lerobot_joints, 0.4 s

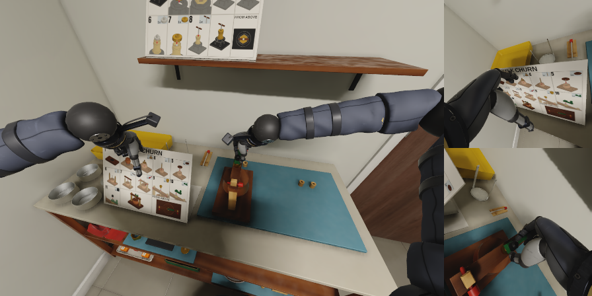R joints 120 42 -124 116 64 -53 76, 553 -145 258, 5 1 -100, 99 16 5, 16, tips 15 25 124, 15 69 125, 6 44 74, -10 41 65, -21 39 59. L joints 98 51 -83 119 64 -94 81, 521 200 316, 0 0 -100, -96 -26 0, 96, tips 15 13 123, 24 -106 124, 6 -106 125, -10 -40 66, -21 -39 59. Torso joints 705. Base. Camera 135 -13 648, 77 -12 -63, -15 -99 0
{"right_j1.pos": 120.5, "right_j2.pos": 42.2, "right_j3.pos": -123.6, "right_j4.pos": 115.5, "right_j5.pos": 64.3, "right_j6.pos": -52.6, "right_j7.pos": 75.5, "right_grip.pos": 17, "right_thumb_x.pos": 15.1, "right_thumb_y.pos": 25.1, "right_thumb_z.pos": 124.4, "right_index_x.pos": 15.5, "right_index_y.pos": 68.5, "right_index_z.pos": 125.5, "right_middle_x.pos": 5.9, "right_middle_y.pos": 43.5, "right_middle_z.pos": 73.8, "right_ring_x.pos": -9.7, "right_ring_y.pos": 40.6, "right_ring_z.pos": 64.6, "right_little_x.pos": -21.2, "right_little_y.pos": 38.8, "right_little_z.pos": 58.7, "left_j1.pos": 98.3, "left_j2.pos": 50.8, "left_j3.pos": -83.3, "left_j4.pos": 119.2, "left_j5.pos": 64.3, "left_j6.pos": -93.8, "left_j7.pos": 80.9, "left_grip.pos": 100, "left_thumb_x.pos": 14.8, "left_thumb_y.pos": 12.7, "left_thumb_z.pos": 122.8, "left_index_x.pos": 23.9, "left_index_y.pos": -106.1, "left_index_z.pos": 124.0, "left_middle_x.pos": 6.5, "left_middle_y.pos": -106.2, "left_middle_z.pos": 125.3, "left_ring_x.pos": -9.9, "left_ring_y.pos": -40.2, "left_ring_z.pos": 66.0, "left_little_x.pos": -21.4, "left_little_y.pos": -38.7, "left_little_z.pos": 59.4, "t1.pos": 705.3, "forward.pos": 0.0, "left.pos": 0.0, "turn_left.pos": 0.0}

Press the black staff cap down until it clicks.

{"right_j1.pos": 122.2, "right_j2.pos": 44.7, "right_j3.pos": -122.2, "right_j4.pos": 119.7, "right_j5.pos": 58.4, "right_j6.pos": -54.3, "right_j7.pos": 79.5, "right_grip.pos": 17, "right_thumb_x.pos": 15.3, "right_thumb_y.pos": 24.9, "right_thumb_z.pos": 124.5, "right_index_x.pos": 14.6, "right_index_y.pos": 69.2, "right_index_z.pos": 125.5, "right_middle_x.pos": 5.8, "right_middle_y.pos": 43.7, "right_middle_z.pos": 74.1, "right_ring_x.pos": -9.8, "right_ring_y.pos": 40.6, "right_ring_z.pos": 65.3, "right_little_x.pos": -21.4, "right_little_y.pos": 38.8, "right_little_z.pos": 59.6, "left_j1.pos": 98.3, "left_j2.pos": 50.7, "left_j3.pos": -83.4, "left_j4.pos": 119.2, "left_j5.pos": 64.3, "left_j6.pos": -93.9, "left_j7.pos": 80.9, "left_grip.pos": 100, "left_thumb_x.pos": 14.9, "left_thumb_y.pos": 12.6, "left_thumb_z.pos": 122.8, "left_index_x.pos": 23.8, "left_index_y.pos": -105.4, "left_index_z.pos": 123.9, "left_middle_x.pos": 6.4, "left_middle_y.pos": -106.4, "left_middle_z.pos": 125.3, "left_ring_x.pos": -9.8, "left_ring_y.pos": -40.4, "left_ring_z.pos": 66.5, "left_little_x.pos": -21.2, "left_little_y.pos": -38.6, "left_little_z.pos": 59.3, "t1.pos": 705.3, "forward.pos": 0.0, "left.pos": 0.0, "turn_left.pos": 0.0}
